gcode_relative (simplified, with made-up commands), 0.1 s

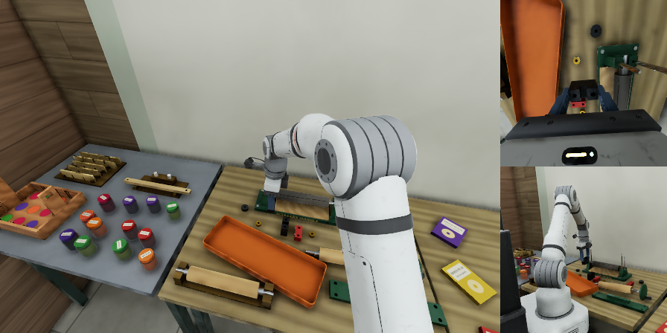R 524 359 133, 0 -1 -100, 98 22 0, 52. Camera 0 188 728, 70 34 -63, 44 -90 0

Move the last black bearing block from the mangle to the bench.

G91 G1 X-3.9 Y-2.3 Z-21.9 A0.0 B0.0 C0.0 S41.6
